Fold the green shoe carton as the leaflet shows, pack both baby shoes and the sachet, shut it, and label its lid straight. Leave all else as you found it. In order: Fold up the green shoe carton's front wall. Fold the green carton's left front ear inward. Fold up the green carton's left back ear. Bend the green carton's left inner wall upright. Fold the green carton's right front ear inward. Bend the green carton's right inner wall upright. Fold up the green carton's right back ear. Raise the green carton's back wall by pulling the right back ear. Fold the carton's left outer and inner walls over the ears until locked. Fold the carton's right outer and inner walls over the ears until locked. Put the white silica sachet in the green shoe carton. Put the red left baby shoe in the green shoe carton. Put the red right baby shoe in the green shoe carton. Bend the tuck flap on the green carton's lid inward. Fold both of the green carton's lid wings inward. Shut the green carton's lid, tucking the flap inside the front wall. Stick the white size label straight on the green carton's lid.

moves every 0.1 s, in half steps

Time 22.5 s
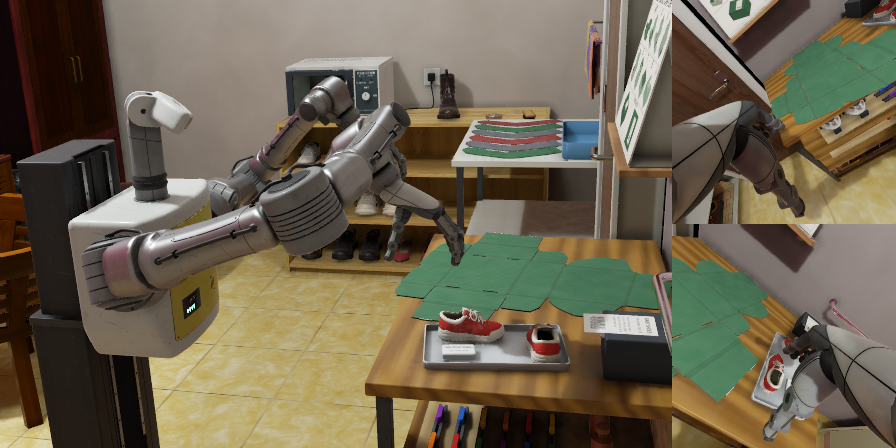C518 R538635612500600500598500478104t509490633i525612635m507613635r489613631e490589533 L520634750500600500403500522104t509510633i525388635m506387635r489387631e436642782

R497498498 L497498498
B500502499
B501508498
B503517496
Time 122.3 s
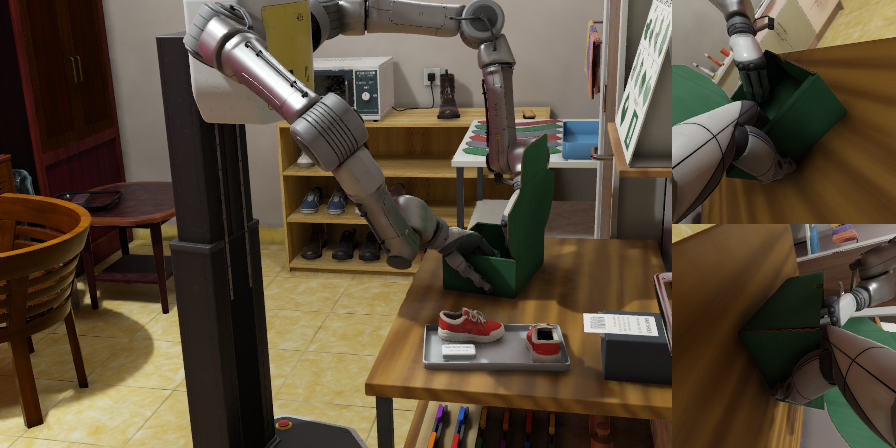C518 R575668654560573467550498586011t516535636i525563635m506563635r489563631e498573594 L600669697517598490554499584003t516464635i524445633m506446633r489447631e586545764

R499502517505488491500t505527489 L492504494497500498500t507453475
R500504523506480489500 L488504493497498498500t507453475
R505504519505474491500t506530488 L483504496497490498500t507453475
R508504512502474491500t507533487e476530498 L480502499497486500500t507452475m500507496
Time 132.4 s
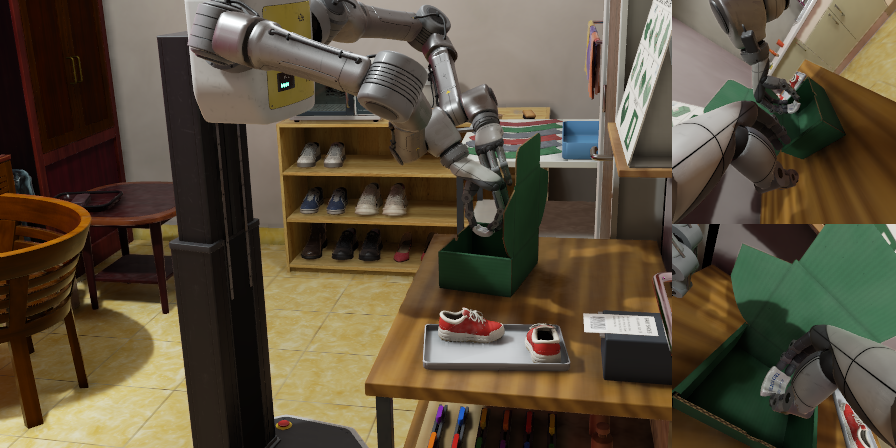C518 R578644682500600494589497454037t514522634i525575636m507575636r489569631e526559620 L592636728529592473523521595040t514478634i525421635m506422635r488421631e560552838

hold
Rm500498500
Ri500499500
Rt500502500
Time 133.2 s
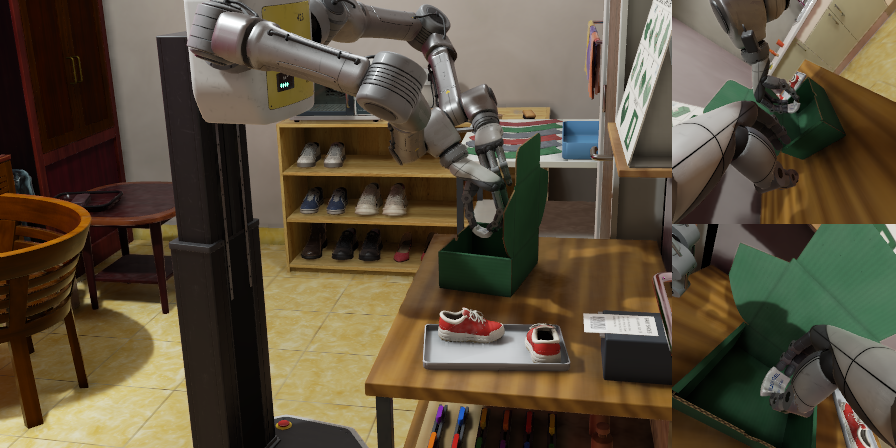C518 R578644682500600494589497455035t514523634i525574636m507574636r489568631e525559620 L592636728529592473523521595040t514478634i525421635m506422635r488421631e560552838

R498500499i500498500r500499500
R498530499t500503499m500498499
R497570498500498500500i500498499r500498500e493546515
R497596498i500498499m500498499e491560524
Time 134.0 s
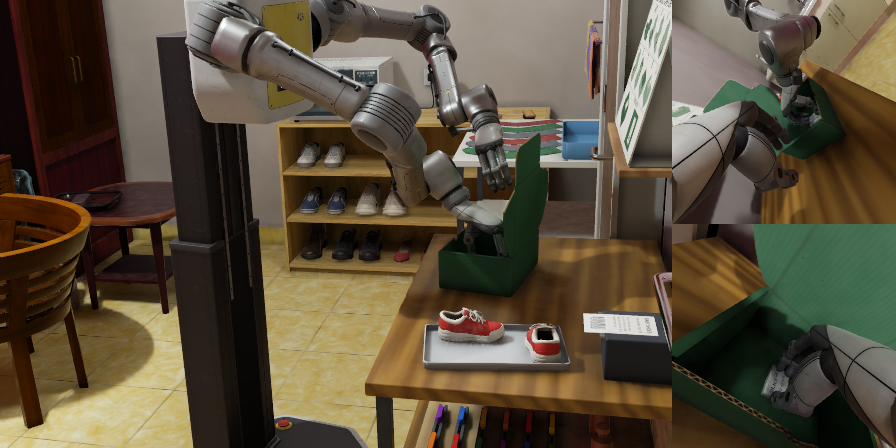C518 R579668681500600494589497455030t514525634i525572635m507572635r489567631e522574625 L592636728529592473523521595040t514478634i525421635m506422635r488421631e560552838

R496510499t499494500i500511500m500510500
Rt499493501i500509501m500509501r500508500
R498506496t499495501i500507501m500507501r500504500
Rt499495501i501506501
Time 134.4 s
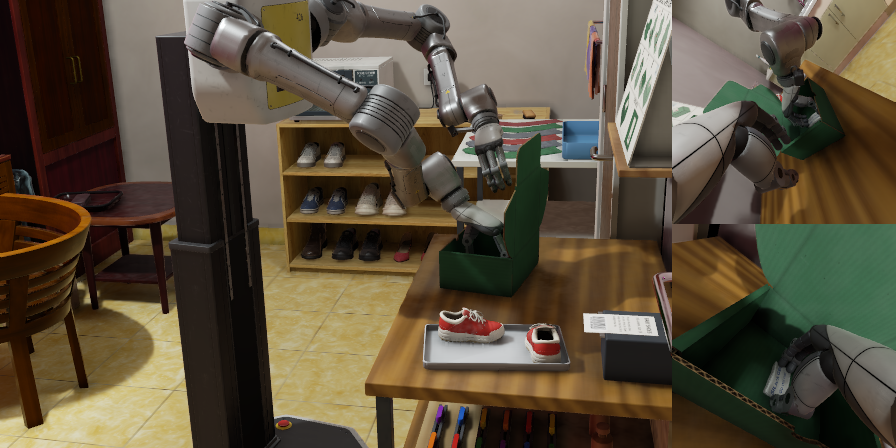C518 R579669681500600494589497455044t514521634i524582635m507580634r489581631e522575626 L592636728529592473523521595040t514478634i525421635m506422635r488421631e560552838

hold
hold
Rm500504502
Rt500501500i500499500
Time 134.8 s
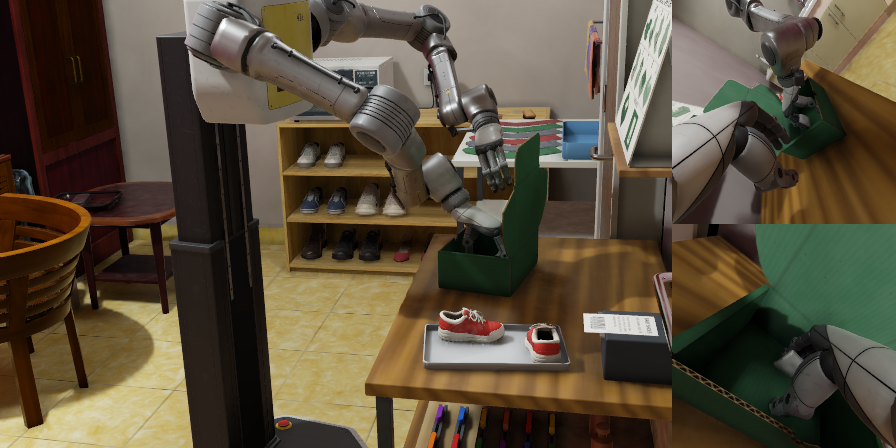C518 R579669681500600494589497455052t513517635i525586636m507585636r489581631e522575625 L592636728529592473523521595040t514478634i525421635m506422635r488421631e560552838

Rt500497499i500502499m500504500r500506500
Rt499493499i500505499m500505499r500509500
R497486498t499492499m500504499
R498458499t499493500i500502501
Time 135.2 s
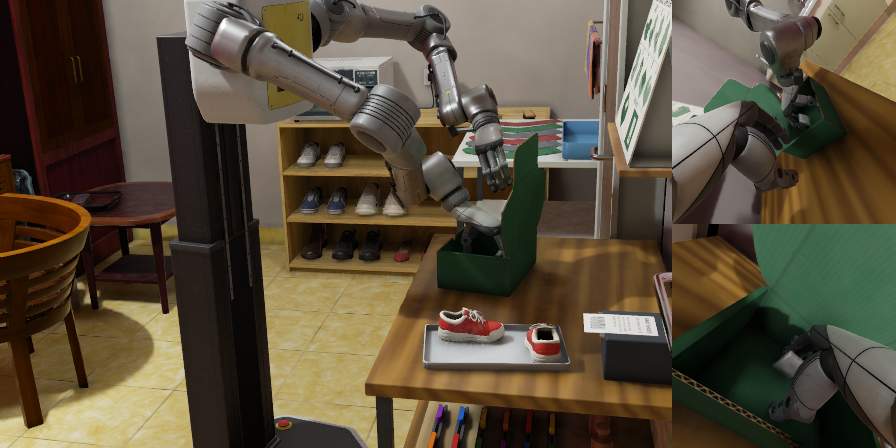C518 R579667681500600494589497455063t512511633i525590635m507590635r489590631e522575625 L592636728529592473523521595040t514478634i525421635m506422635r488421631e560552838

R497434500t500498500e511458486
R494426501t500502500e514450486
R496424502e511452486
R496424502i500500499e510454487
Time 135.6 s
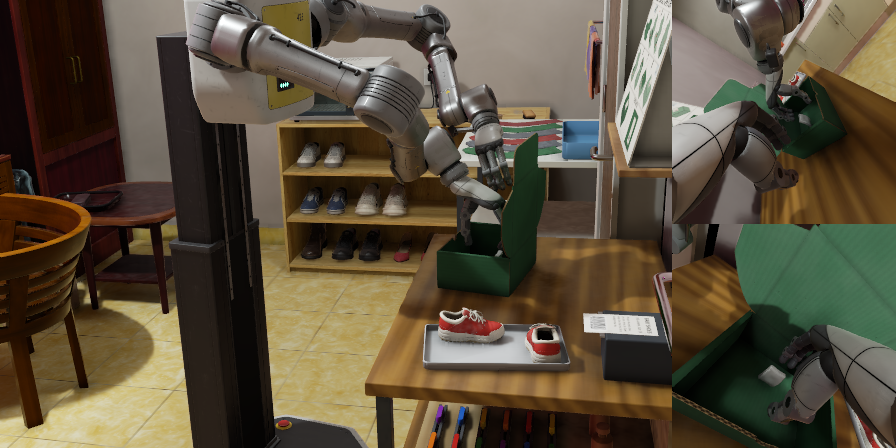C518 R578652681500600494589497455062t512511634i525590636m507590635r489590631e524566621 L592636728529592473523521595040t514478634i525421635m506422635r488421631e560552838

R485436483e500456474
R467462445497496500500e478464444
R452482416494492498500e459472424
R445490405494490498500e450476422 L495498496500500500500
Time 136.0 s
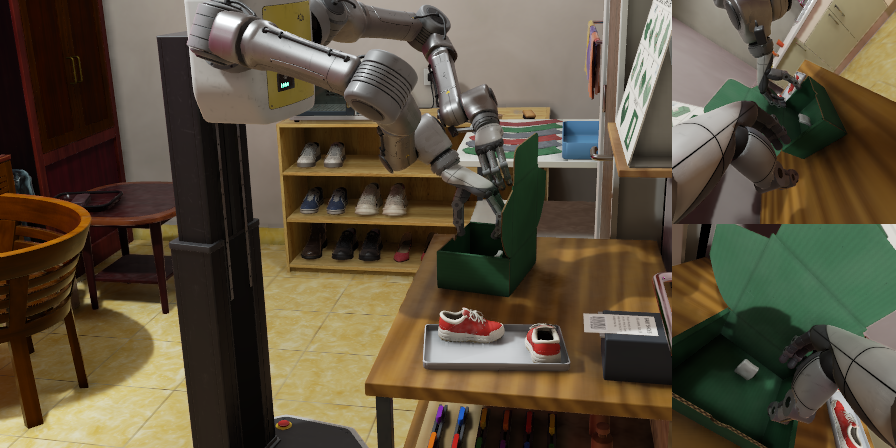C518 R572645669502600491591495459062t512512634i525590635m507590635r489590631e520558611 L592636728529592473523521595040t514478634i525421635m506422635r488421631e560552838

R445490405496490499500e444472422
R445490408496490499500e437470422
R450490406494490498500e433468426
R456492404494490498500e430468431
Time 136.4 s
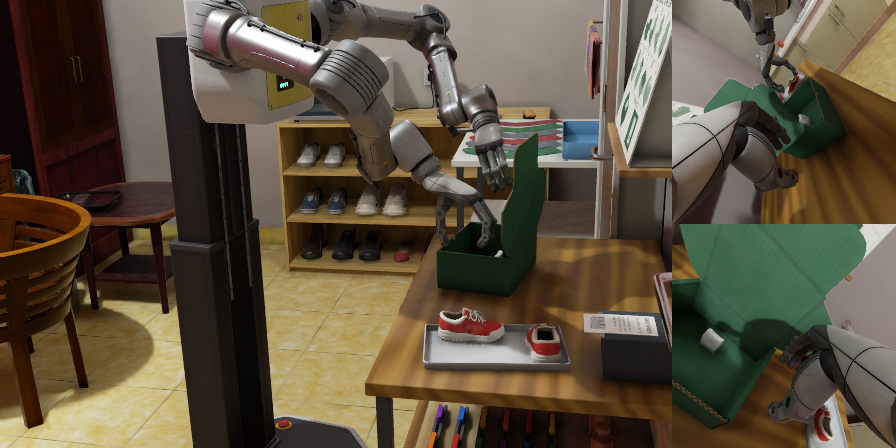C518 R561643649504599488594492466062t512512634i525590635m507590635r489590631e507552594 L592636728529592473523521595040t514478634i525421635m506422635r488421631e560552838

R472494401494490498500e431468440
R494500398496490499500e437468450
R517504398494490498500e450470463
R534506402495490496500e462480474
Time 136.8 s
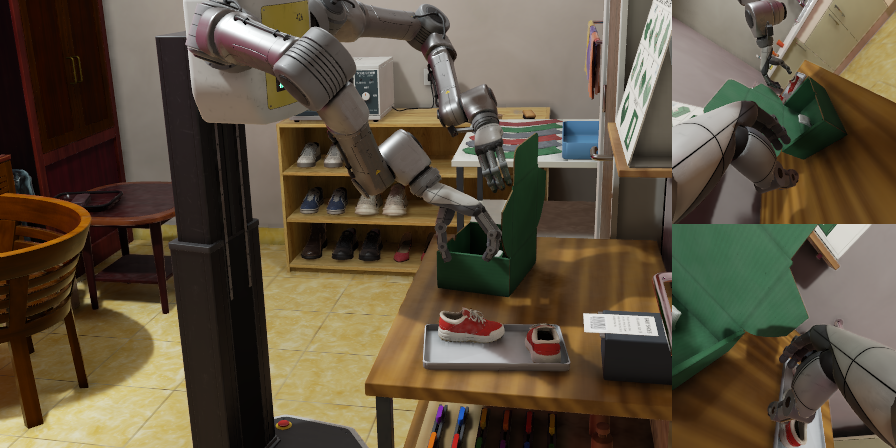C518 R562643628507599484596489474062t512512634i525590635m507590635r489590631e494545583 L592636728529592473523521595040t514478634i525421635m506422635r488421631e560552838

R543506404495490496500e471486482
R546506407494490498500e482486488
R546506407495490496500e486494492
R546504407495490496500
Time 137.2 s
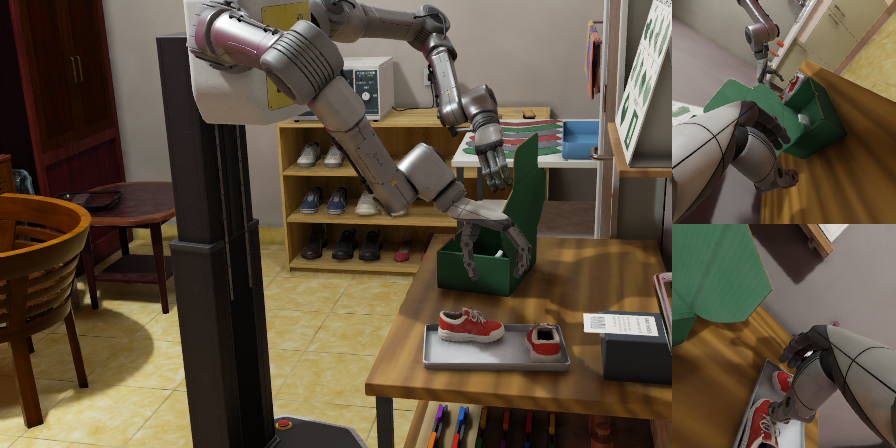C518 R573645608510598482597487482062t512512634i525590635m507590635r489590631e489542580 L592636728529592473523521595040t514478634i525421635m506422635r488421631e560552838

R546506407495490496500
R546508407495490496500
R546508407495490496500
R546508407495492496500e503528505
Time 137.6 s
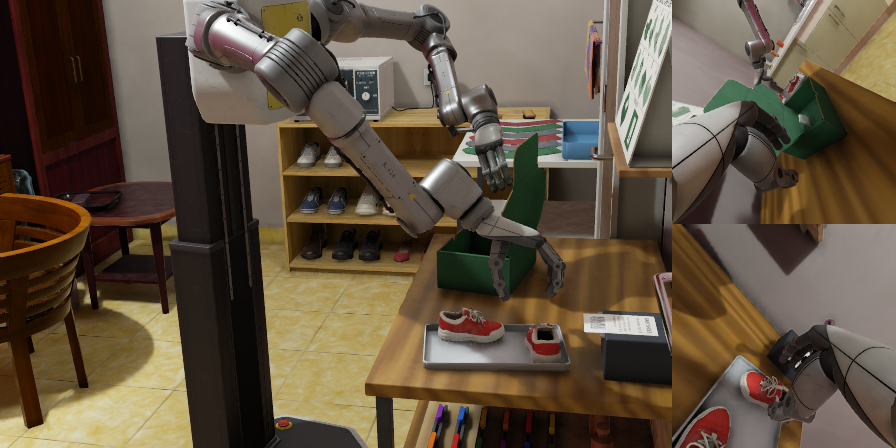C518 R583647588513597479598485490062t512512634i525590635m507590635r489590631e487545579 L592636728529592473523521595040t514478634i525421635m506422635r488421631e560552838

R537504425495492496500e509524507
R517502462e506520505
R503500492
hold
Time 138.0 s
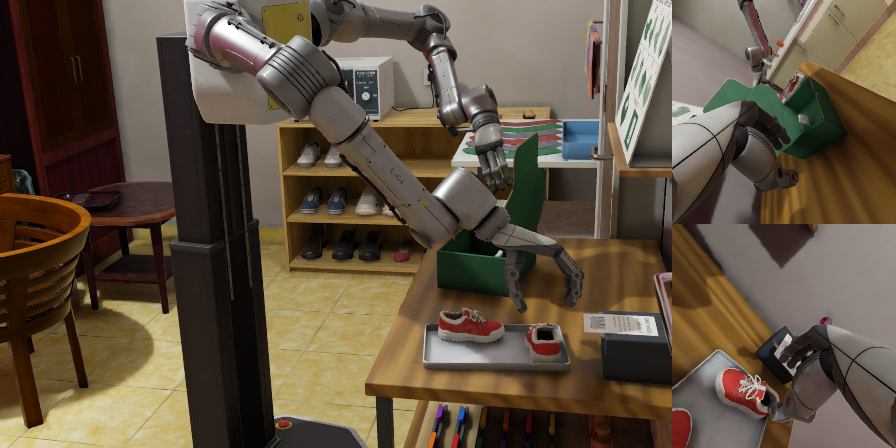C518 R587648581514597478598484493062t512512634i525590635m507590635r489590631e487548580 L592636728529592473523521595040t514478634i525421635m506422635r488421631e560552838

hold
hold
hold
R500498503
hold
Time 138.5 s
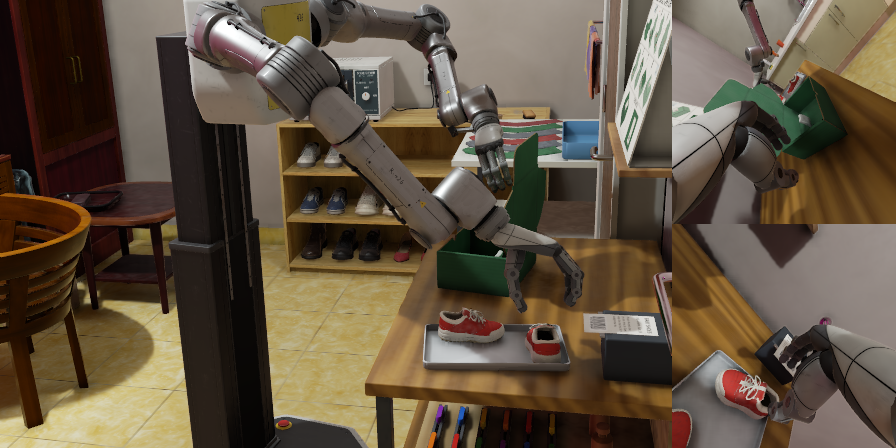C518 R587648581514597478598484492062t512512634i525590635m507590635r489590631e487548580 L592636728529592473523521595040t514478634i525421635m506422635r488421631e560552838

hold
hold
R494526501t500497500i500503500m500503500r500503500
R494556501498502499500t499494500i500506500m500506500r500507500
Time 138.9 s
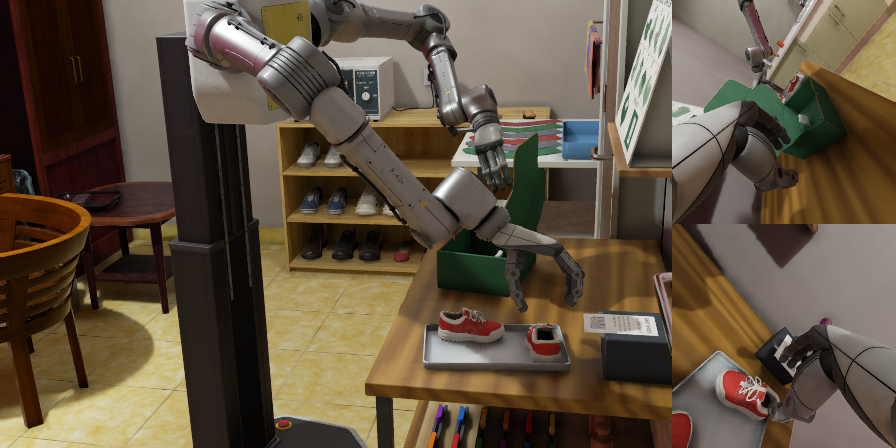C518 R587649581514596478598484492063t512511634i525590635m507591635r489591631e487550580 L592636728529592473523521595040t514478634i525421635m506422635r488421631e560552838

R494572501r500506500
R497568500
R497554500e505558519
R496536502501500498500e503540515
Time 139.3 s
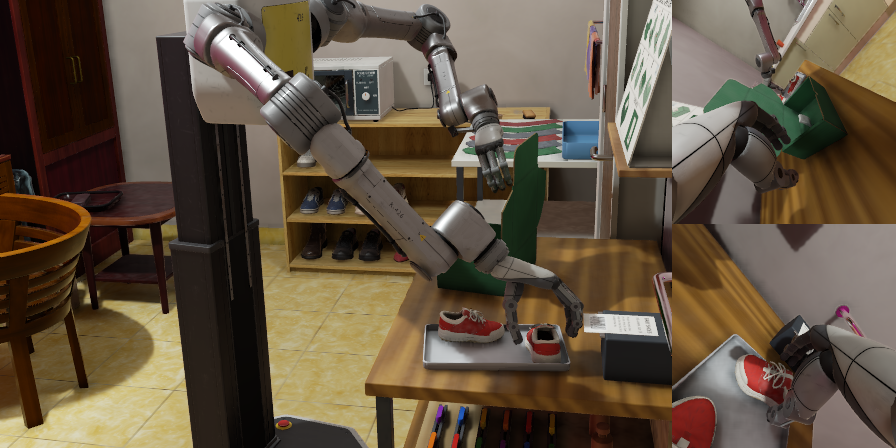C518 R587664581514596477598484492073t511506634i525596635m507596635r489597631e487563583 L592636728529592473523521595040t514478634i525421635m506422635r488421631e560552838

R497516500
hold
hold
hold
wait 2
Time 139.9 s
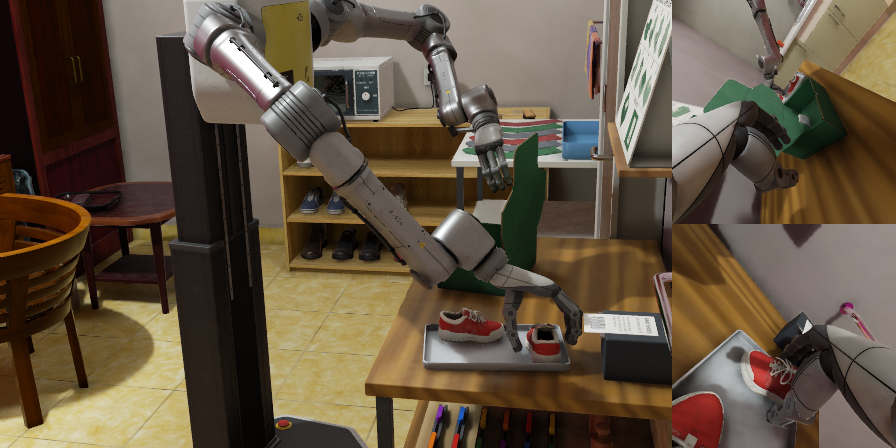C518 R587666581515596478598483492074t511506634i525596635m507596635r489597631e487566584 L592636728529592473523521595040t514478634i525421635m506422635r488421631e560552838

hold
R497496500
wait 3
Rt501505500i500495500m500496500r500496500
Rt501507500i500494500m500495500r500495500
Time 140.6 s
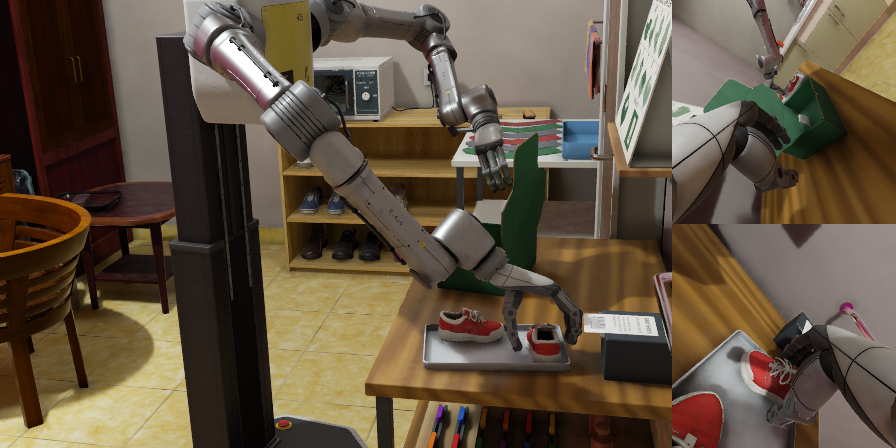C518 R587666581515596478598483492072t511507634i525595635m507595635r489596631e487566584 L592636728529592473523521595040t514478634i525421635m506422635r488421631e560552838

Ri500494500m500495500r500495500
Rt501506500i500494500m500495500r500495500
Ri500494500m500495500r500495500
Rt501504500i500495500m500495500r500495500
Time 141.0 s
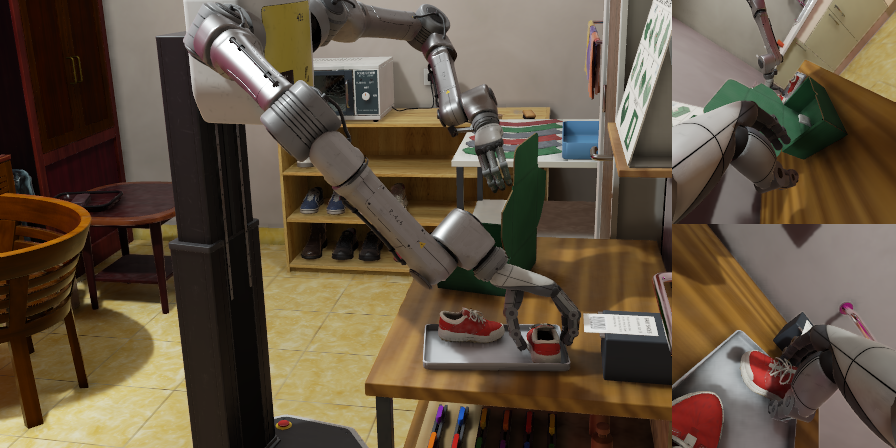C518 R587666581515596478598483492056t513515634i525586635m507588635r489589631e487566584 L592636728529592473523521595040t514478634i525421635m506422635r488421631e560552838

Rt501504500i500495500m500495500r500495500
Ri500495500m500495500r500495500
Rt500503500i500496500m500495500r500495500
Rt500503500i500496500m500495500r500495500
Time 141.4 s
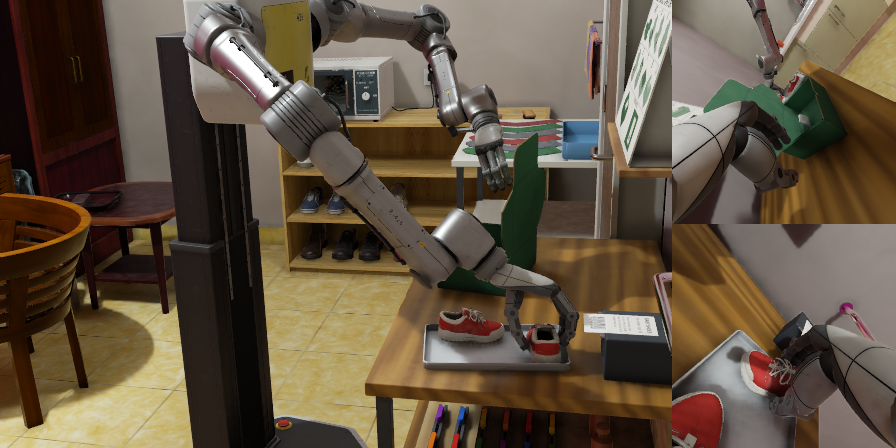C518 R587666581515596478598483492046t513519634i525580635m507582635r489583631e487566584 L592636728529592473523521595040t514478634i525421635m506422635r488421631e560552838

Rt500503500i500496500m500495500r500495500
Rt500503500i500496500m500495500r500495500
Rt500499500i499500500m500499500r500495500
Rt500506500i499499500r500499500
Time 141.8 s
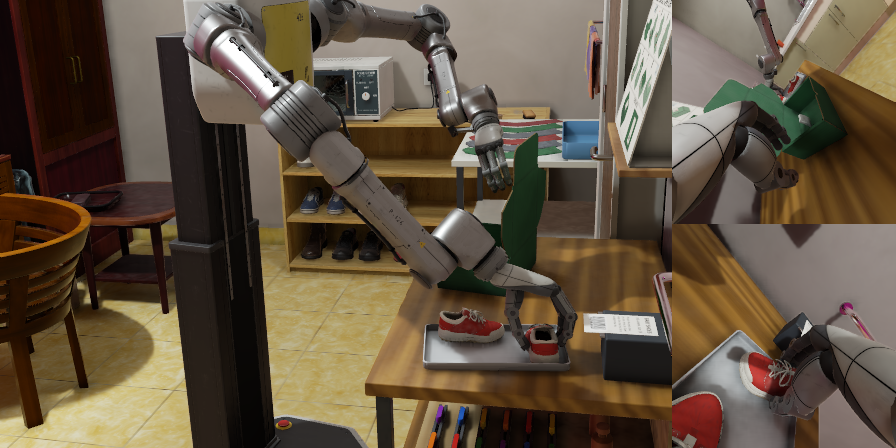C518 R587666581515596478598483492042t513519634i525577635m507578636r489578632e487566584 L592636728529592473523521595040t514478634i525421635m506422635r488421631e560552838

Rt501512498i499496499m500499499r500499500
Rt501515498i500493499m500497499r500497499
R497492500t501513498m500496499
R497478500t501513498i499491499m500494499
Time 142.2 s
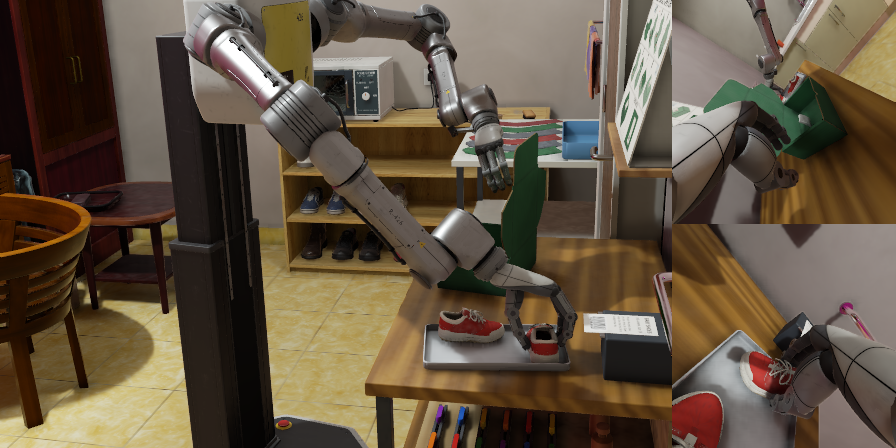C518 R587666581515596478598483492039t514522634i525577635m507578635r489578631e487565584 L592636728529592473523521595040t514478634i525421635m506422635r488421631e560552838

R497448500t501514498i499491498
R498414503t501514498
R488400518500492500500t501514497e497408478
R471412543500480500500t501515497i500493499
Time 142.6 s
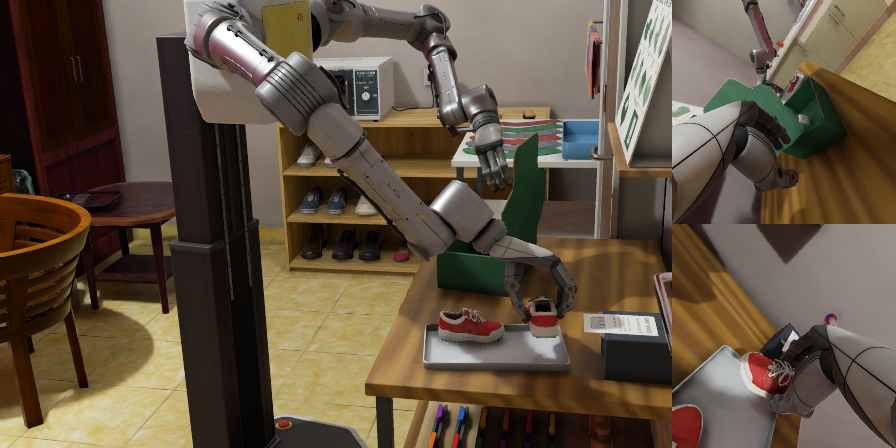C518 R586650582516596478598482494037t514522634i525575635m507576635r489577631e486551580 L592636728529592473523521595040t514478634i525421635m506422635r488421631e560552838

R455438566502472501500t501515497
R445464582502464501500t500514497 L497498500
R440480588502460501500t500514497i499493498
R439484589500460500500t500514497
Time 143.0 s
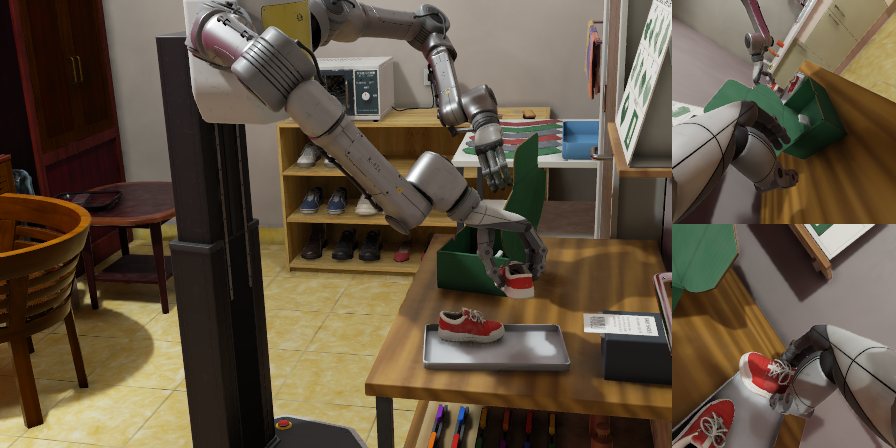C518 R577642596520596481598483514037t514522634i525575635m507576635r489577631e477543575 L592636728529592473523521595040t514478634i525421635m506422635r488421631e560552838

R441484591502460501500t500514497e475490490
R442484592502460501500t500514498
R443486590502458501500t500514498
R442486589502458501500t500514498
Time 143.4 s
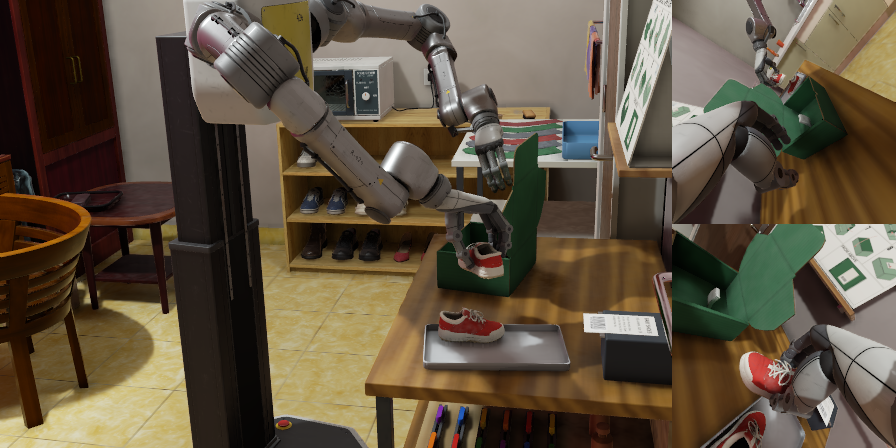C518 R564638617524596488588483544037t514522634i525575635m507576635r489577631e472542573 L592636728529592473523521595040t514478634i525421635m506422635r488421631e560552838

R446486593502460501500t500514497
R456488598502460501500t500514497
R480492602502464501500t500514497
R513498605502470501500t500514497
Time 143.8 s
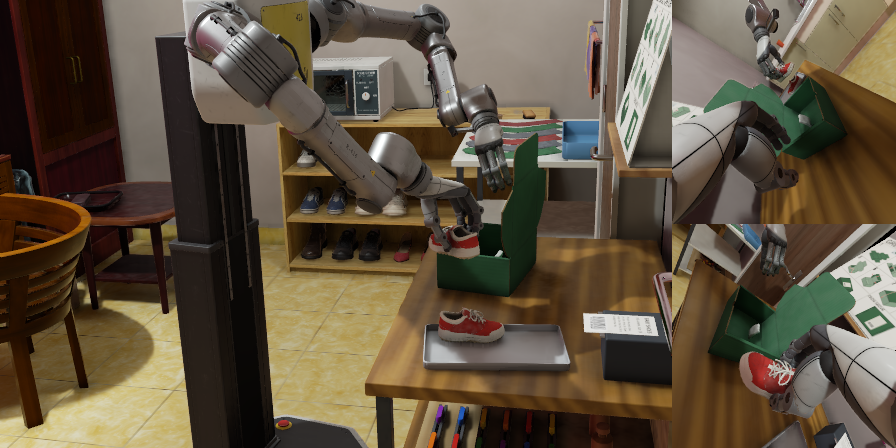C518 R556636637527596495573483566037t514522634i525575635m507576635r489577631e474541574 L592636728529592473523521595040t514478634i525421635m506422635r488421631e560552838

R539504605502474501500t500514497e598508540
R551506602500478500500t500514497
R555506600500482500500t500514497
R554506599500482500500t500514497
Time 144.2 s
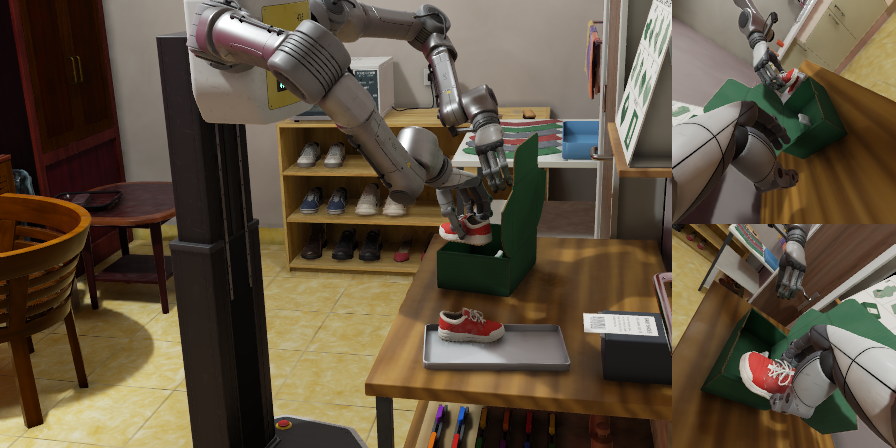C518 R566637659526597500562483577037t514522634i525575635m507576635r489577631e494543583 L592636728529592473523521595040t514478634i525421635m506422635r488421631e560552838

R552506598501480498500t500514497
R552506598501480498500t500514497
R554506596501482498500t499514497
R554504596500482500500t499514497
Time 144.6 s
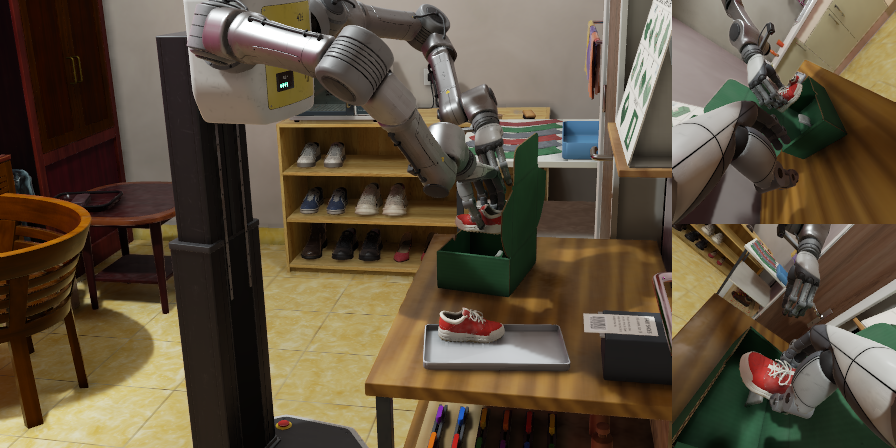C518 R576639677526597504551483584037t514522634i525575635m507576635r489577631e511547597 L592636728529592473523521595040t514478634i525421635m506422635r488421631e560552838

R541502576500486500500t499514497
R518500538t499514497
Rt499514497
Rt499514497
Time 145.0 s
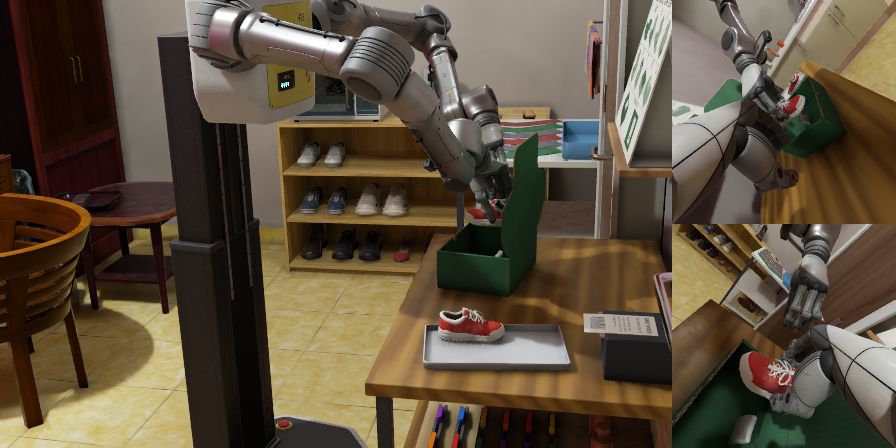C518 R584640690525597505545484588037t514522634i525575635m507576635r489577631e518548606 L592636729529592473523521595040t514478634i525421635m506422635r488421631e560552838

R495496496501500498500t499514497
R498498499t499514497
Rt499514497
R499522502t499514497
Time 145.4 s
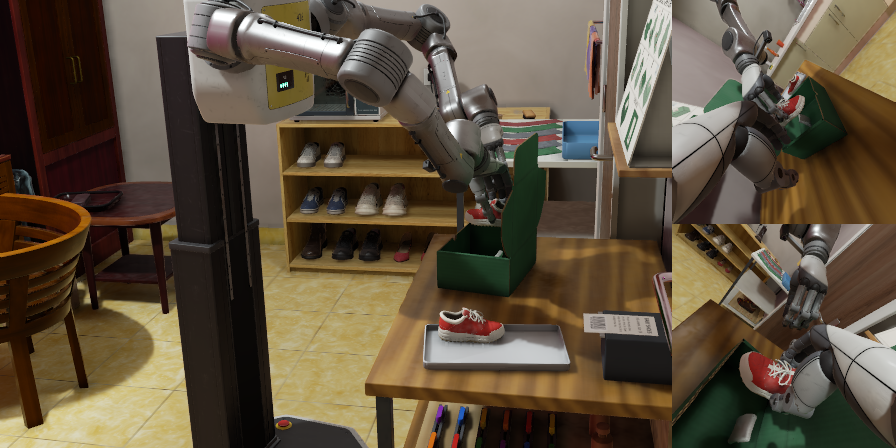C518 R584640690526596506544483588037t514522634i525575635m507576635r489577631e518549605 L592636728529592473523521595040t514478634i525421635m506422635r488421631e560552838

R497562500500502500500t499514497r500498500
R498592499t499514497
R500602497t499514497
R500586497t499514497
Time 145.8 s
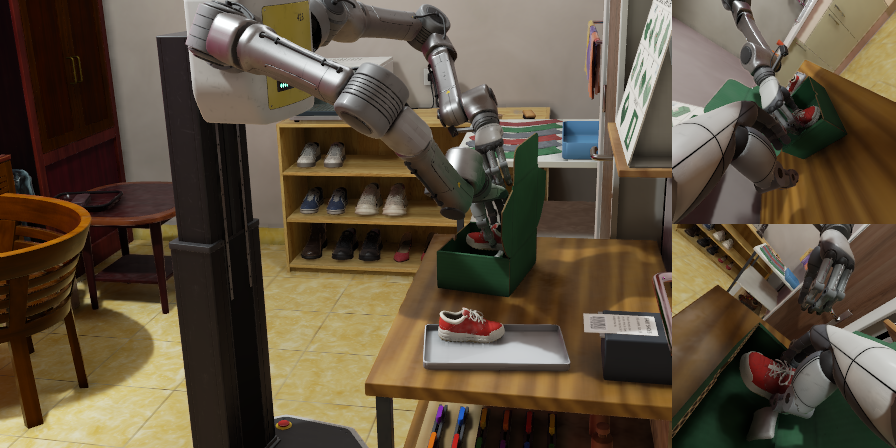C518 R584657690525597506545483588037t514522634i525575635m507576635r489577631e515566608 L592636728529592473523521595040t514478634i525421635m506422635r488421631e560552838

R498556499t499514497
R497528500t499514497
Rt501515498i499492499m500495499
Rt501515498
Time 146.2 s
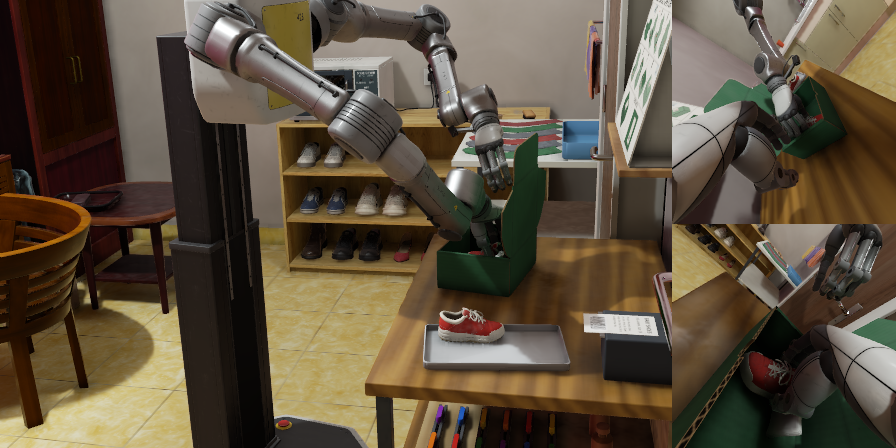C518 R584665690525597506545483588037t514522634i525575635m507576635r489577631e513574610 L592636728529592473523521595040t514478634i525421635m506422635r488421631e560552838

Rt501515497
Rt501516497i500491498m500494499
Rt501515497i500492498m500495499r500499500
Rt500507498i500499499m500500499r500502500
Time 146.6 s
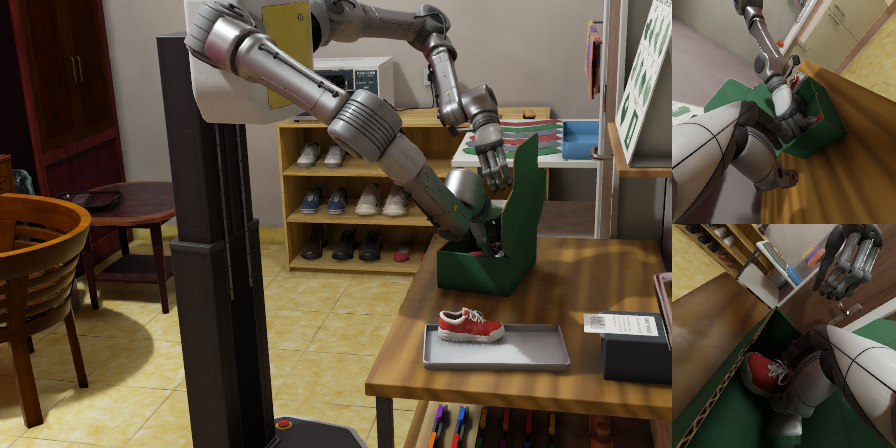C518 R584665690526597506545483588037t514522634i525575636m507576636r489577631e513574610 L592636728529592473523521595040t514478634i525421635m506422635r488421631e560552838

Rt500499500i500506500m499506500r500506500
Rt499496500i500508500m499507500r500507500
Rt499495500i500507500m500506500
Ri500503500
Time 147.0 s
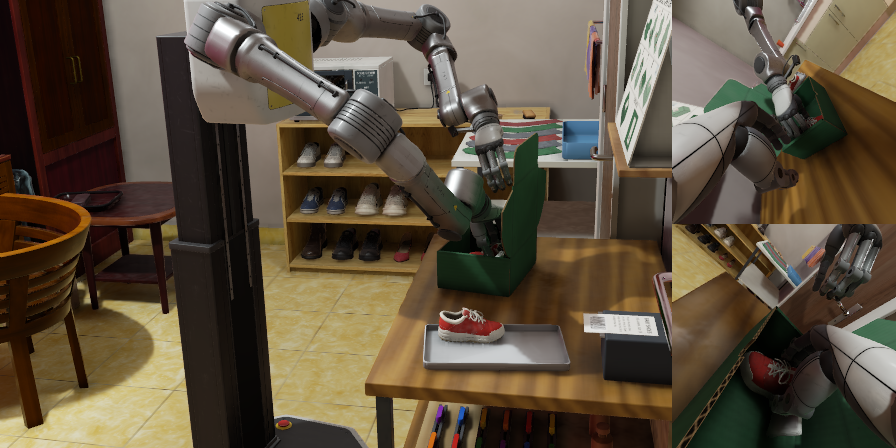C518 R584665690526597505545483588047t513519634i525583635m506583636r489584632e513574610 L592636728529592473523521595040t514478634i525421635m506422635r488421631e560552838

Rt500499500
hold
R498482499
R498454499
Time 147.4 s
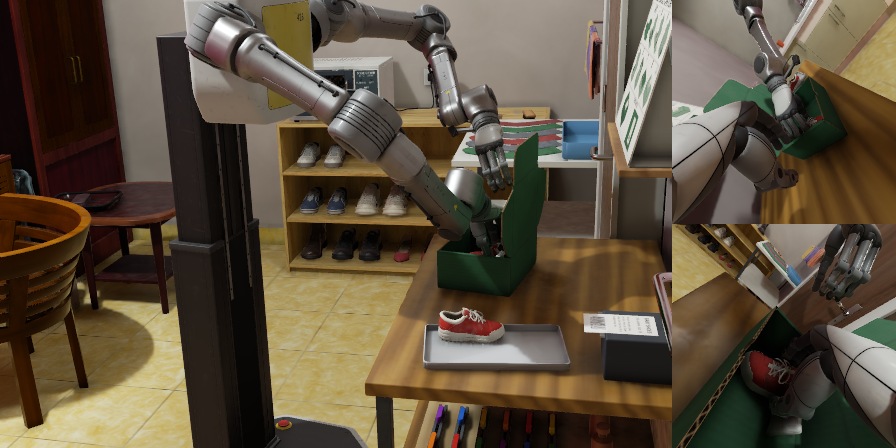C518 R584665690526597506545483588049t513518634i525584635m507584636r489584632e513573610 L592636728529592473523521595040t514478634i525421635m506422635r488421631e560552838

R492424501
R481402508m500499500
R467412487500498500500
R452448444497494500500
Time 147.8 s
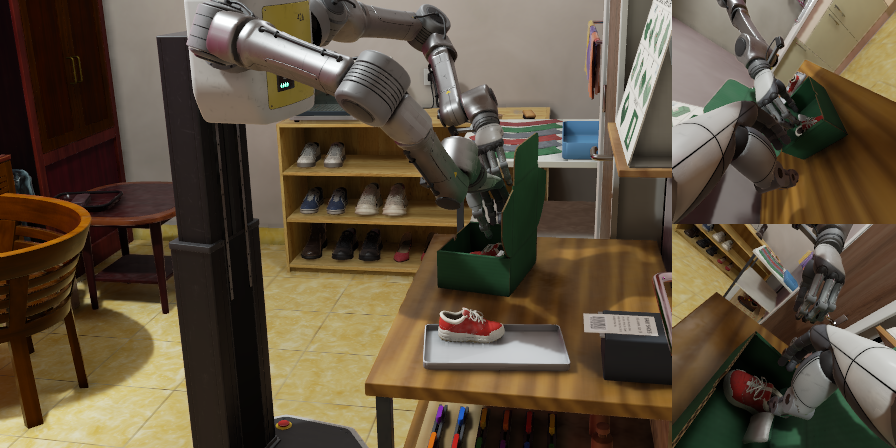C518 R581647690526596505545483588049t513518634i525584635m507584636r489584632e516555605 L592636728529592473523521595040t514478634i525421635m506422635r488421631e560552838

R444480410497492500500
R440492396499492502500
R441494394499492502500
R441492397498490503500e415498437
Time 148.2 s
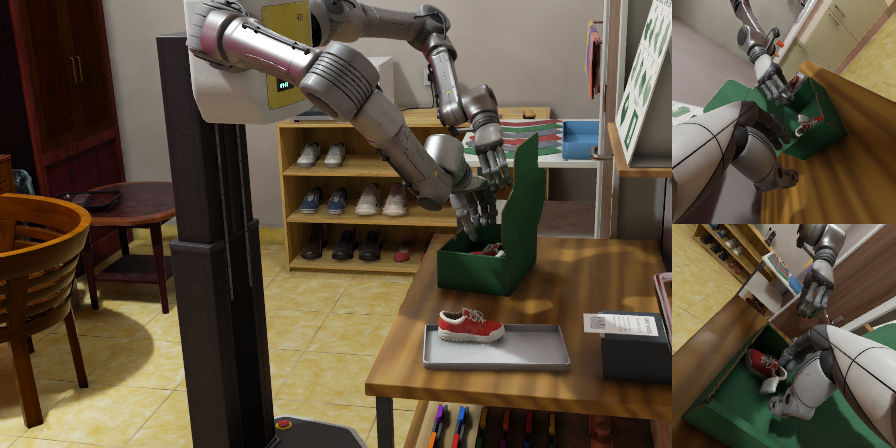C518 R570644670526596505540485590049t513518634i525584635m507583636r489584632e501552589 L592636728529592473523521595040t514478634i525421635m506422635r488421631e560552838

R443492398498490503500
R443494395496492502500
R447496394496490502500
R456498391496488502500
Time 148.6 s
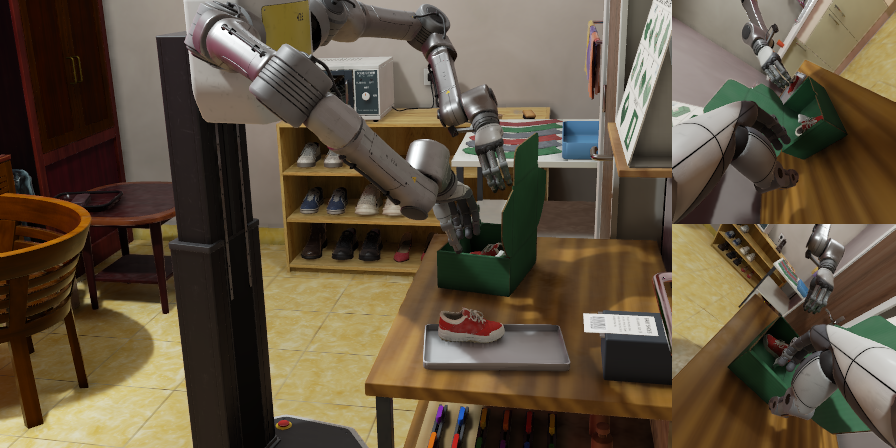C518 R559642648525597504534487593049t513518634i525584635m507583636r489584632e482551578 L592636728529592473523521595040t514478634i525421635m506422635r488421631e560552838

R469502388498486503500
R484508385495484503500
R497512385493484502500
R504514386493482502500
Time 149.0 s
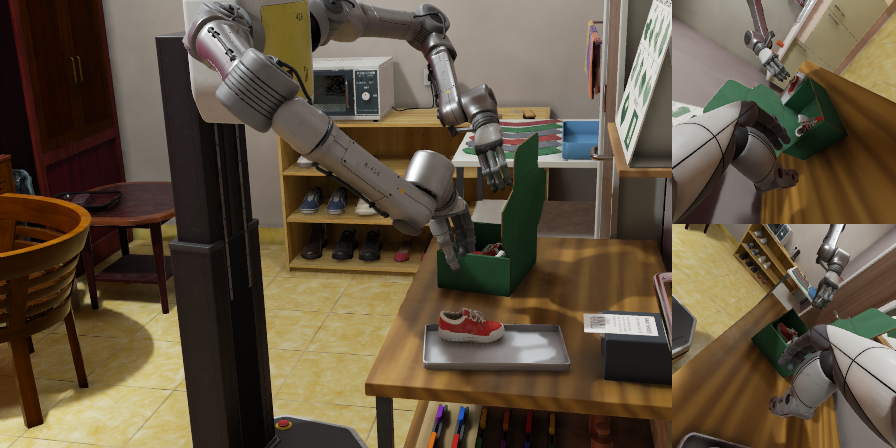C518 R555643624523597504523490597049t513518634i525584635m507583636r489584632e472551574 L592636728529592473523521595040t514478634i525421635m506422635r488421631e560552838

R504516386493482502500
R506514387493482502500
R503510413495486503500
R501504457496494502500
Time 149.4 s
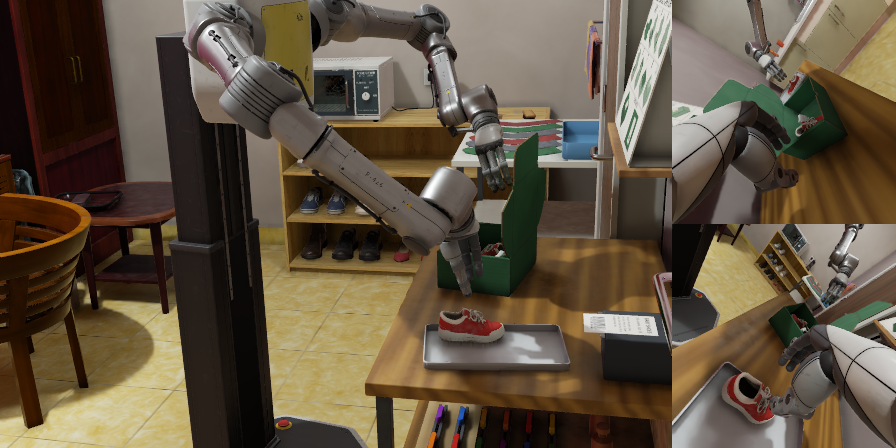C518 R556647602521598504511494599049t513518634i525584635m507583636r489584632e473554575 L592636728529592473523521595040t514478634i525421635m506422635r488421631e560552838

R500500490
hold
hold
hold
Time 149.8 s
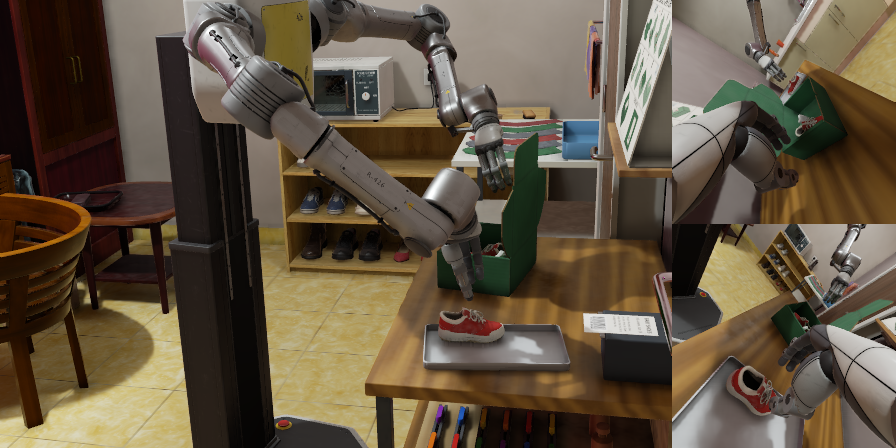C518 R556647600521598503510495599049t513518634i525584635m507583636r489584632e474554575 L592636728529592473523521595040t514478634i525421635m506422635r488421631e560552838

hold
R499500502
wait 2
R499498502
hold
R499500502t500498500i500501500m500502500r500501500
